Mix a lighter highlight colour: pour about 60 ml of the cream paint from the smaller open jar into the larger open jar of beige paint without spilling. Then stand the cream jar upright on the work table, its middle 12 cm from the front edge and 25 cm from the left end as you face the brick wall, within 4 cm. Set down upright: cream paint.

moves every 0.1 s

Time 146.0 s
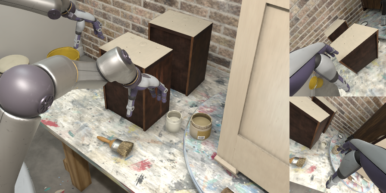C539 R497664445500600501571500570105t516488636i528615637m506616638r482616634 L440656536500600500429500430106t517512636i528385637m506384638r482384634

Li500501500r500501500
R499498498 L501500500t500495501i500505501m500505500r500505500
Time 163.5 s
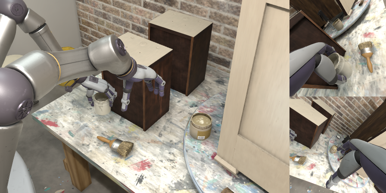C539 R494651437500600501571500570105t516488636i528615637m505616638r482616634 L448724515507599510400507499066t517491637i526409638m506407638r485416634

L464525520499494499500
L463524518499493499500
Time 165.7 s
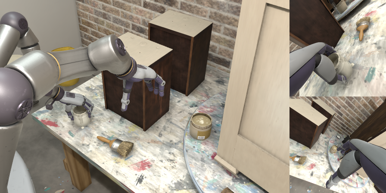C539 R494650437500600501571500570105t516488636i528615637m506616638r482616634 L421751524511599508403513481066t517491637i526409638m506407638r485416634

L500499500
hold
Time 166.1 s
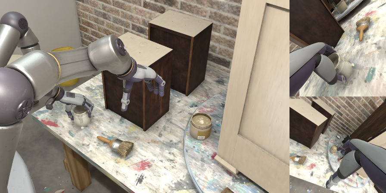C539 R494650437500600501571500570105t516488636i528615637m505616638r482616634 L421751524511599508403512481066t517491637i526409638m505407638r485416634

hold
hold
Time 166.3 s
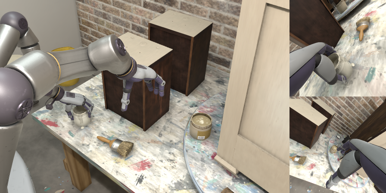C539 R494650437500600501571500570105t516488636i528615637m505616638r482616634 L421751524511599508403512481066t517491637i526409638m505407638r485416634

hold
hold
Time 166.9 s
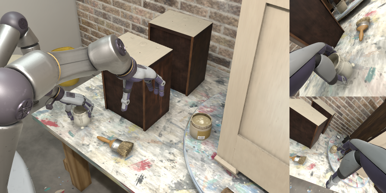C539 R494650437500600501571500570105t516488636i528615637m505616638r482616634 L421751524511599508403512481070t517493637i526407638m505406638r485415634

Lt500501500i500498500m500498500r500497500
Lt500502500i500497500m500497500r500497500
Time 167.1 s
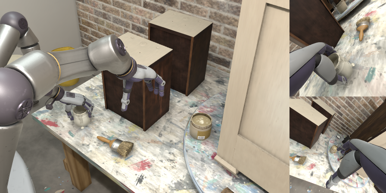C539 R494650437500600501571500570105t516488636i528615637m505616638r482616634 L421751524511599508403512481072t517494637i526406638m505405638r485413634

Lt500506500i501492500m500493500r499490500
Lt500511500i501488500m500488500r498481500
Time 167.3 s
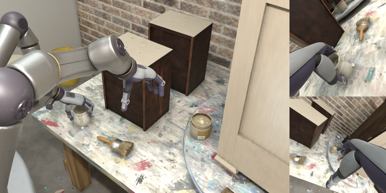C539 R494650437500600501571500570105t516488636i528615637m505616638r482616634 L421751524511599508403513481079t517497637i527402638m506401638r485408634

Lt500511500i501488500m500488500r498482500
Lr499486500
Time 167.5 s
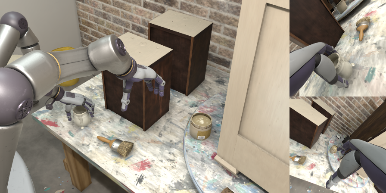C539 R494650437500600501571500570105t516488636i528615637m505616638r482616634 L421751524511599508403513481096t517505637i528393638m506392638r483395634

Lm500497500
hold
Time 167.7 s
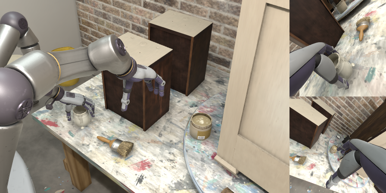C539 R494650437500600501571500570105t516488636i528615637m506616638r482616634 L421751524511599508403513481099t517507637i528392638m505391638r483391634

hold
hold
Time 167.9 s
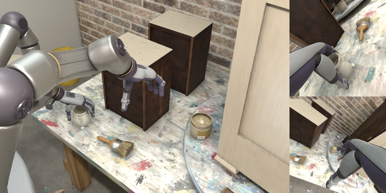C539 R494650437500600501571500570105t516488636i528615637m505616638r482616634 L421751524511599508403513481099t517507637i528392638m506391638r483391634

hold
hold
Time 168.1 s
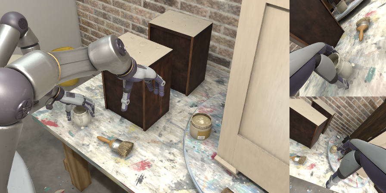C539 R494650437500600501571500570105t516488636i528615637m506616638r482616634 L421751524511599508403513481099t517507637i528392638m506391638r483391634

L500499500
L500496500
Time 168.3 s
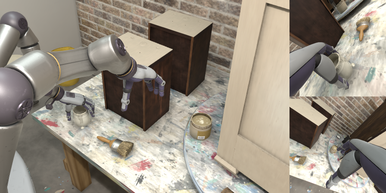C539 R494650437500600501571500570105t516488636i528615637m506616638r482616634 L421751524511599508403513481099t517507637i528392638m506391638r483391634

L500491500
L500481501
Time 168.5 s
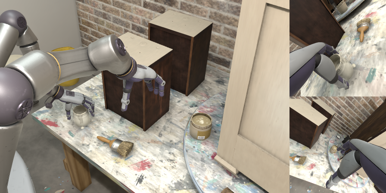C539 R494650437500600501571500570105t516488636i528615637m506616638r482616634 L421748524511599508403512481099t517507637i528392638m506391638r483391634

L499474501
L494470501
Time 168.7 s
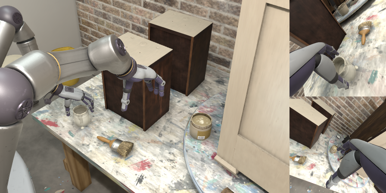C539 R494651437500600501571500570105t516488636i528615637m506616638r482616634 L420742524511599508403513481099t517507637i528392638m505391638r483391634

L484474501
L468483502500500501500
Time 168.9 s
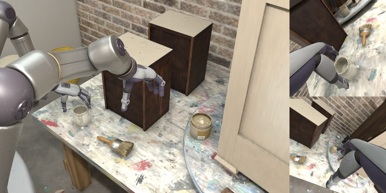C539 R494651437500600501571500570105t516488636i528615637m506616638r482616634 L416736525511599508403512481099t517507637i528392638m505391638r483391634

L456492502
L449496499
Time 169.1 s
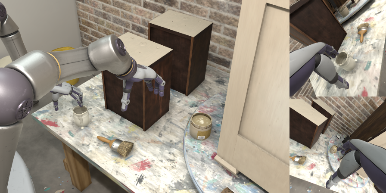C539 R494651437500600501571500570105t516488636i528615637m506616638r482616634 L405735525511599508402512481099t517507637i528392638m506391638r483391634

L450497495
L456496493
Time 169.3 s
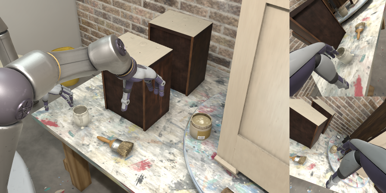C539 R494651437500600501571500570105t516488636i528615637m506616638r482616634 L395734524511599508403512481099t517507637i528392638m505391638r483391634

L466496493
L480498495
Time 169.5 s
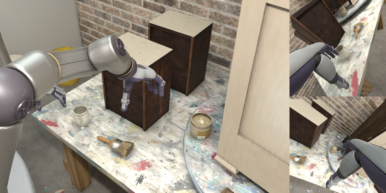C539 R494650437500600501571500570105t516488636i528615637m506616638r482616634 L388733522511599508403512481099t517507637i528392638m505391638r483391634

L491500497
L497500499
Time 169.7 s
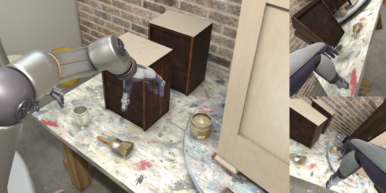C539 R494650437500600501571500570105t516488636i528615637m506616638r482616634 L387733522511599508403512481099t517507637i528392638m505391638r483391634

hold
hold
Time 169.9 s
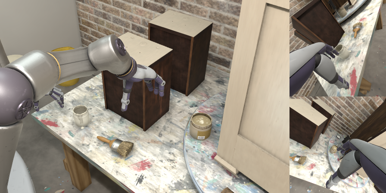C539 R494650437500600501571500570105t516488636i528615637m506616638r482616634 L387733522511599508403512481099t517507637i528392638m506391638r483391634

hold
hold
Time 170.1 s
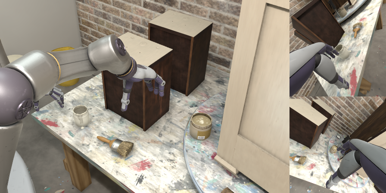C539 R494650437500600501571500570105t516488636i528615637m505616638r482616634 L387733522511599508403512481099t517507637i528392638m505391638r483391634

hold
hold
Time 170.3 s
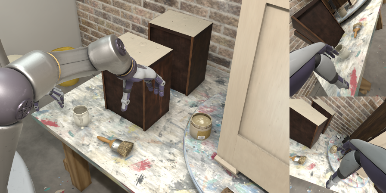C539 R494650437500600501571500570105t516488636i528615637m506616638r482616634 L387733522511599508403512481099t517507637i528392638m505391638r483391634

hold
hold
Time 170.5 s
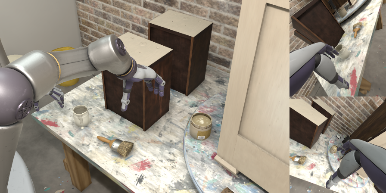C539 R494650437500600501571500570105t516488636i528615637m505616638r482616634 L387733522511599508403512481099t517507637i528392638m506391638r483391634

hold
hold
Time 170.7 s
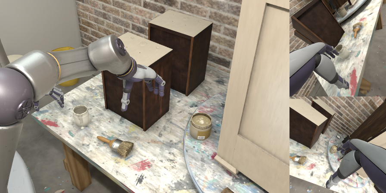C539 R494650437500600501571500570105t516488636i528615637m505616638r482616634 L387733522511599508403512481099t517507637i528392638m506391638r483391634

hold
hold
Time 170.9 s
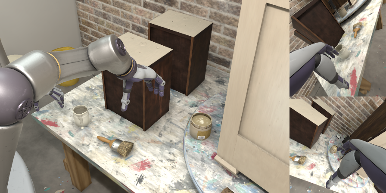C539 R494650437500600501571500570105t516488636i528615637m505616638r482616634 L387733522511599508403512481099t517507637i528392638m505391638r483391634

hold
hold
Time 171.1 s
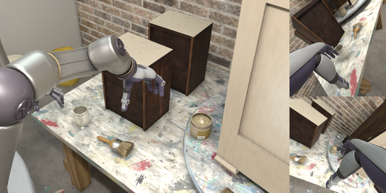C539 R494650437500600501571500570105t516488636i528615637m506616638r482616634 L387733522511599508403512481099t517507637i528392638m506391638r483391634

done
